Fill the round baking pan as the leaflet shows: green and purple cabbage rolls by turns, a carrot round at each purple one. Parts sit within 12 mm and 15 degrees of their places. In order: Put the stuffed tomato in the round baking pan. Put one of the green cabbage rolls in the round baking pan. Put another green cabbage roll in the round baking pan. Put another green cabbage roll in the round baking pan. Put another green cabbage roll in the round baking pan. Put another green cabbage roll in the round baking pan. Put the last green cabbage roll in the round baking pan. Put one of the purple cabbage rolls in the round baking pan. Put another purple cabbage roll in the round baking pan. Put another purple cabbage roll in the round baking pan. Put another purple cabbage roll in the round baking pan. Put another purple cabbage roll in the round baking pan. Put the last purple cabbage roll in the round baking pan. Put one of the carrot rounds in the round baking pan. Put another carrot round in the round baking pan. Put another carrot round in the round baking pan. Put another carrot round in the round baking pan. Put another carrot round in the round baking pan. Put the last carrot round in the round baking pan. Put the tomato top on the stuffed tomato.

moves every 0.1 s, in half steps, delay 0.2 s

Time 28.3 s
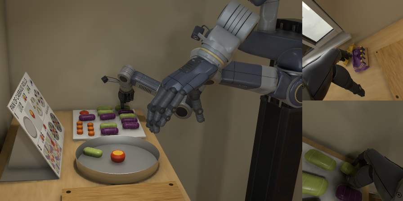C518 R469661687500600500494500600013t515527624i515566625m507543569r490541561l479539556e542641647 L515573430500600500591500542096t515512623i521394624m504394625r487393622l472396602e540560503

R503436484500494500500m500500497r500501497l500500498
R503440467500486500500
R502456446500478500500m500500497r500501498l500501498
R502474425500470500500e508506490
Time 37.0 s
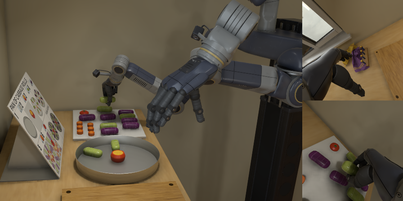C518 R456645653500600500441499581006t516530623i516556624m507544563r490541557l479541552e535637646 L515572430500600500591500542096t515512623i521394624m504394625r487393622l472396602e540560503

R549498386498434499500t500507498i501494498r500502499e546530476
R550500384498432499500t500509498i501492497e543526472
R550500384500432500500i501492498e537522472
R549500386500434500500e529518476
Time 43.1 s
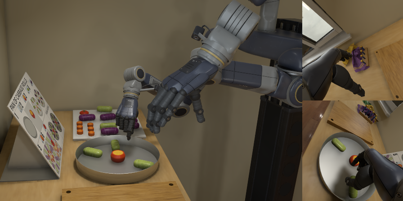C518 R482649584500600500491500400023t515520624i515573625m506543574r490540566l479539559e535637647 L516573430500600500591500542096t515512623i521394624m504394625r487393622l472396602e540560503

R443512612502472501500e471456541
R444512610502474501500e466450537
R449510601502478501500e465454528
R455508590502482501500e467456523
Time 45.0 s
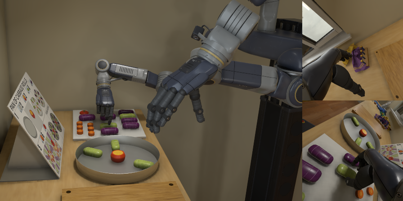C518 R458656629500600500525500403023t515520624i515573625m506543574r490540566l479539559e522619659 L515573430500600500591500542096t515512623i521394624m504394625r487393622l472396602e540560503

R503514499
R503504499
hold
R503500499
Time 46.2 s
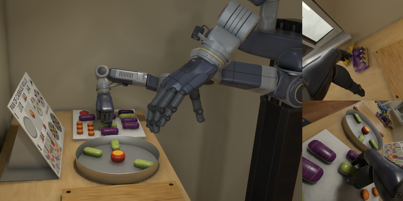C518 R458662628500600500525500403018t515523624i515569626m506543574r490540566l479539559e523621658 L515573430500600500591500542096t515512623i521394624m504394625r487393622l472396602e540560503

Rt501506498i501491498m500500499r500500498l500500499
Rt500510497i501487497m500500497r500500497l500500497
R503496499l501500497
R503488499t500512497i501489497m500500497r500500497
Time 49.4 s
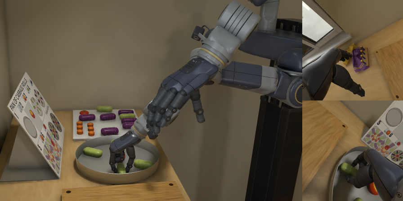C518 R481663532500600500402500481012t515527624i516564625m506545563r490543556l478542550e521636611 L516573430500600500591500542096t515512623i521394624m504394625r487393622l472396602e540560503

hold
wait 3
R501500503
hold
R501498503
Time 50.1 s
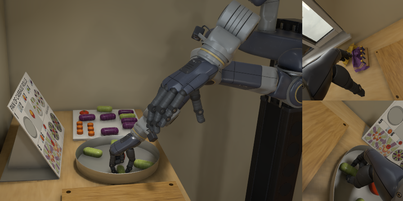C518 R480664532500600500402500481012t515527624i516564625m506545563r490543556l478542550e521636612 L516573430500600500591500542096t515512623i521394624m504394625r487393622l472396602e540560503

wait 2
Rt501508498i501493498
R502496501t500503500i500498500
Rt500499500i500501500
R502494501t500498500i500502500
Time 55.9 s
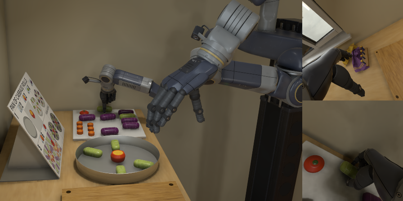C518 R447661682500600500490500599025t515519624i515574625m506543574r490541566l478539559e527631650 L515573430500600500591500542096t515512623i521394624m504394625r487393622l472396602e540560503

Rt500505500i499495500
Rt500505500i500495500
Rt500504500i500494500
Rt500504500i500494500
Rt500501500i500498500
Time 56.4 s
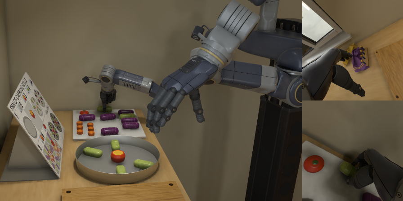C518 R447661682500600500490500599018t515523624i515570626m506543574r490541566l478539559e527631650 L515573430500600500591500542096t515512623i521394624m504394625r487393622l472396602e540560503

Rt500505499i501494498m500500499r500500499
Rt501510498i502490497m500500497r500500497l501501498
Rt501511497i502489497
R503488499t501512497m500500497r500500497l501501497
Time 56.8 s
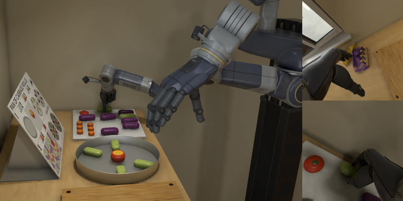C518 R447661682500600500490500599016t515524624i515567625m506544573r490541565l479539559e527631650 L515573430500600500591500542096t515512623i521394624m504394625r487393622l472396602e540560503

R503476499i501490498m500500497r500500497
R503456499m500500497l500500498
R503438497500494500500m500500497r500500497l500500498e490482516
R505436491500480500500t501510498i501490497m500500497l500500498
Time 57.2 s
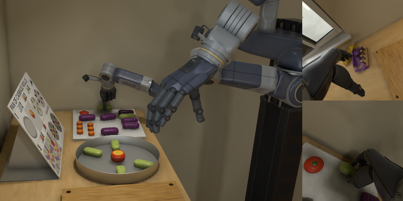C518 R447655682500600500489500599013t515527624i516566625m507544569r490541561l479540555e526629650 L515573430500600500591500542096t515512623i521394624m504394625r487393622l472396602e540560503

R509446486500466500500
R512464477500450500500i501490497m500500497r500501497l500501498
R516482472500440500500
R519492464500434500500e549526506
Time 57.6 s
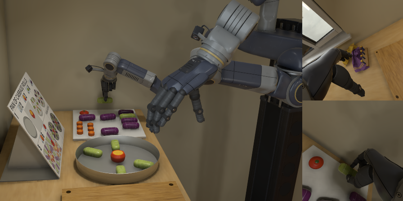C518 R448645679500600500465500594011t515528624i515564625m507544566r490541559l479540553e529630654 L515573430500600500591500542096t515512623i521394624m504394625r487393622l472396602e540560503

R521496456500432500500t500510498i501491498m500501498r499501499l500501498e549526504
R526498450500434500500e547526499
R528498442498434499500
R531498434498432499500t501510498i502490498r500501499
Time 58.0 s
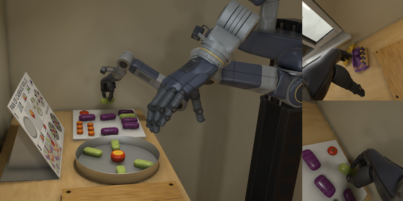C518 R453645669500600501424499564011t515528624i515564625m507545563r490542557l478542551e540636654 L515573430500600500591500542096t515512623i521394624m504394625r487393622l472396602e540560503

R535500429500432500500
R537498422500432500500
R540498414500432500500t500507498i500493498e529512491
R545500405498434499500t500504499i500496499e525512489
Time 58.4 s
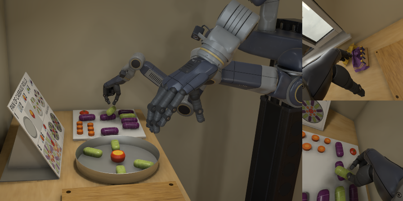C518 R460644653500600501402500517000t516537622i517555623m507545563r490543556l478542550e548640651 L515573430500600500591500542096t515512623i521394624m504394625r487393622l472396602e540560503

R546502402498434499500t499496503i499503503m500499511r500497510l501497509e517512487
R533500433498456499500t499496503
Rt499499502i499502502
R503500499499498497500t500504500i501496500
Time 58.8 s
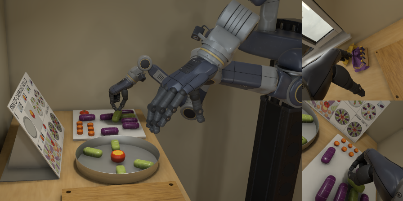C518 R469644635499600500404499473000t515536624i516556625m507543571r490540563l479539557e552643649 L515573430500600500591500542096t515512623i521394624m504394625r487393622l472396602e540560503

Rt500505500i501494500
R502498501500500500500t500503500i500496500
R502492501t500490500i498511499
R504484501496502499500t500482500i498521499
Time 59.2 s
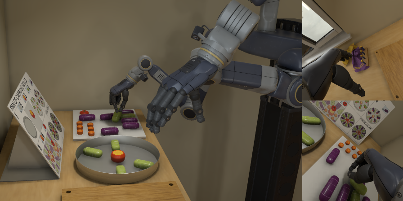C518 R469644635500600500404500472000t515539624i516553626m507544574r490540566l479539559e552643649 L515573430500600500591500542096t515512623i521394624m504394625r487393622l472396602e540560503

R502480507492504497500t500476500i499523500
R502484513488508498500t500483500i500518500
R504490520482512496500
R503496528479516495500
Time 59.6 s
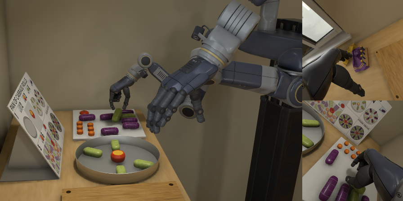C518 R469641636501600495403500475027t515517625i515576626m507544574r490540566l479539559e550641651 L515573430500600500591500542096t515512623i521394624m504394625r487393622l472396602e540560503

R504502537476520496500i500501500
R504506544472524497500
R507508549469530498500
R507508555470534500500
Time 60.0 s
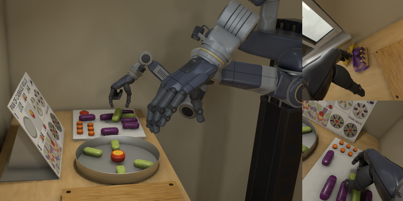C518 R469642644502596472400500493032t515514624i515580626m507544574r490540566l479539559e552642650 L515573430500600500591500542096t515512623i521394624m504394625r487393622l472396602e540560503

R509508556472534503500
R509508554472532503500
R507508547471530505500
R507508542475526506500e503510478
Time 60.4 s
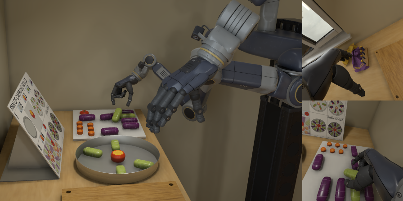C518 R470643654492589454401500516032t515514624i515580626m507544574r490540566l479539559e556644647 L515573430500600500591500542096t515512623i521394624m504394625r487393622l472396602e540560503

R506506532479520506500
R505504523484516505500
R506504519488512504500e498506487
R504502512493506502500e492504487
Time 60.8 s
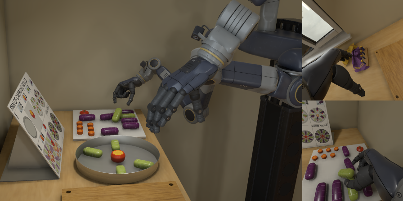C518 R470644661480579442405500532032t515514624i515580626m507544574r490540566l479539559e557646643 L515573430500600500591500542096t515512623i521394624m504394625r487393622l472396602e540560503

R503500505497504501500
hold
hold
R502498501500498500500t500501500i500499500
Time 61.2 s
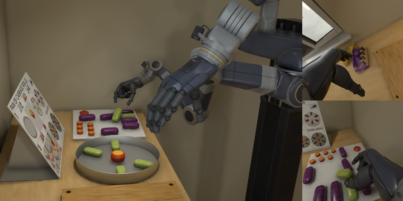C518 R470645663477577440407500536032t515514624i515580626m507544574r490540566l479539559e556647641 L515573430500600500591500542096t515512623i521394624m504394625r487393622l472396602e540560503

R497504501500492500500t500503500i500498500
R492512504500486500500t500507499i500493499m500500499r500501499l500501499
R489514507497482501500t500501500i500499500m499500500r500501500l500501500
R490516505496482501500t500505499i500495499
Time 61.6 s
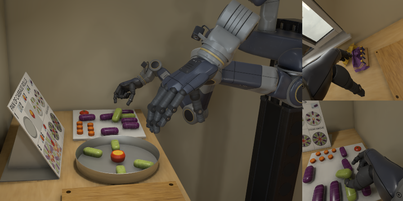C518 R469647664482576438404500529026t515519624i515575625m507544573r490540565l479539559e555646643 L515573430500600500591500542096t515512623i521394624m504394625r487393622l472396602e540560503

R494520494497488501500t500499500i500501500m500500501r500500501l500500501
R496524482497496501500t500504500i500496500m501500500r500499500l500499500
R496526475497500501500t500498501i500501501m500500501
R498524476497502501500
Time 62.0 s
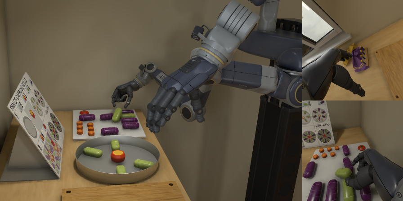C518 R467651662486575435402500521025t515520624i515574625m506544574r490540566l478539560e553645645 L515573430500600500591500542096t515512623i521394624m504394625r487393622l472396602e540560503

R499516483497502501500t500498500
R499510489497500501500r500500501
hold
hold
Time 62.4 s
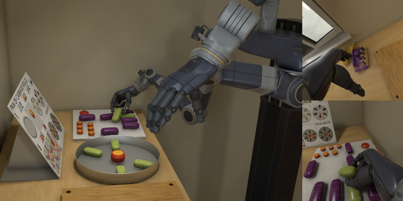C518 R467655658485573433402500522026t515518624i515575626m506544575r490540566l478539559e555646641 L515573430500600500591500542096t515512623i521394624m504394625r487393622l472396602e540560503

hold
Rt500505500i500494499
hold
hold
Rt500504500i500496500
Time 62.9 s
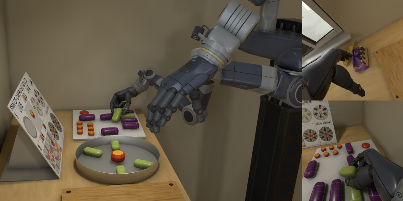C518 R467655658485573433402500522021t515522624i516571625m506544575r490540566l478539559e555646641 L515573430500600500591500542096t515512623i521394624m504394625r487393622l472396602e540560503

hold
Rt500499500i500501500
Rt500503499i500497499m500500499r500501499
Rt501508498i501493498m500500497r500500497l501501498
R503494499502500501500t501510498i501490498l501501497
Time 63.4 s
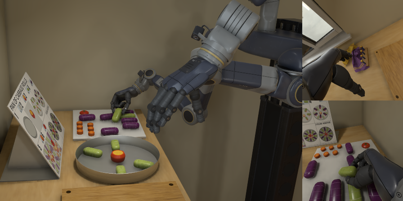C518 R467655658485573433402500522018t515523624i516570625m506544574r490540566l478539559e555646641 L515573430500600500591500542096t515512623i521394624m504394625r487393622l472396602e540560503

R503484499504500499500m500500497r500500497
R503472499511500498500m500500497r500500497l501500498
R499464496518500496500t500509498m500500497r500500497l500500498
R499466491527500494500m500500497r500500497l500500498
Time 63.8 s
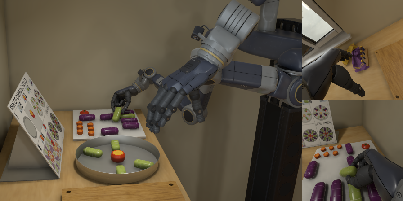C518 R467652658486576437402500522015t515525624i516567625m506544571r490540562l479540556e554646642 L515573430500600500591500542096t515512623i521394624m504394625r487393622l472396602e540560503

R498480487534500493500m500500497r500500497l500500498
R496492482541500491500
R493496478548500489500t502508499m500500497r500501497l500501498
R493496477551500488500
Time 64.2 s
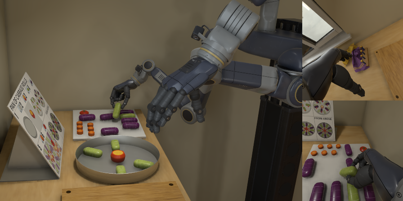C518 R466649656490590458402500522013t514527623i516567625m506544567r490540559l479540554e553646642 L515573430500600500591500542096t515512623i521394624m504394625r487393622l472396602e540560503

R492496474553500488500i501492499m500500497l500501498
R491498471553500488500e486496504
R489500469553500486500t501508498i501491498m500501498r500501499l500501499
R491502471553500486500
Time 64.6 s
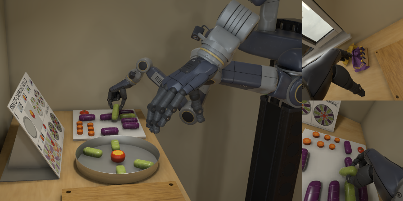C518 R464649652501600502402500522013t515527624i516566625m506544563r490541557l478541551e550645642 L515573430500600500591500542096t515512623i521394624m504394625r487393622l472396602e540560503

R491504471553498488500
R491502476550500490500t500509498i500491498r499502499
R494502479546500490500
R495502484539500492500
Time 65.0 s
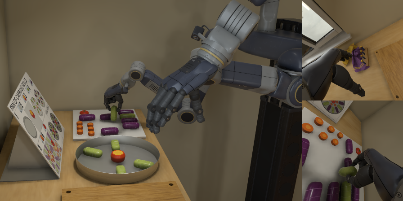C518 R461649647509591540402500522013t515528624i515566625m506545563r490542556l478542551e545644642 L515573430500600500591500542096t515512623i521394624m504394625r487393622l472396602e540560503

R496502488530500493500
R499500491521500494500
R500500494514500496500
R501500496507500498500
